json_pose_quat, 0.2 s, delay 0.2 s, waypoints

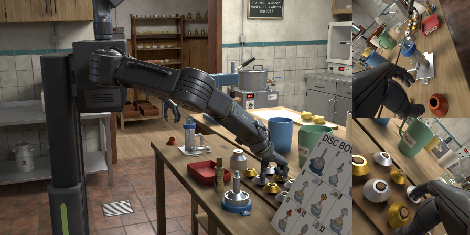R 587 -229 62, 0 0 -100, 94 35 0, 65, tips 13 0 104, 20 78 105, 5 78 105, -8 34 55, -18 33 50. L 320 422 122, 0 0 -100, -71 71 0, 44, tips 13 -11 105, 20 -68 106, 5 -68 105, -9 -34 56, -18 -33 50. Base. Camera 157 -1349 546, 10 97 -23, 99 -11 -2
{"right": {"position": [0.587, -0.229, 0.062], "rotation": [0.001, -0.572, -0.820, 0.000], "gripper": 0.065, "thumb": [0.013, 0.000, 0.104], "index": [0.020, 0.078, 0.105], "middle": [0.005, 0.078, 0.105], "ring": [-0.008, 0.034, 0.055], "little": [-0.018, 0.033, 0.050]}, "left": {"position": [0.320, 0.422, 0.122], "rotation": [0.001, -0.384, 0.923, -0.001], "gripper": 0.044, "thumb": [0.013, -0.011, 0.105], "index": [0.020, -0.068, 0.106], "middle": [0.005, -0.068, 0.105], "ring": [-0.009, -0.034, 0.056], "little": [-0.018, -0.033, 0.050]}, "base": [0.000, 0.000, 0.000]}

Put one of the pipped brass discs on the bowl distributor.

{"right": {"position": [0.587, -0.229, 0.047], "ring": [-0.009, 0.034, 0.055]}, "left": {"position": [0.320, 0.423, 0.121], "rotation": [0.002, -0.388, 0.922, -0.001], "gripper": 0.045, "little": [-0.017, -0.033, 0.050]}, "base": [0.000, 0.001, 0.000]}
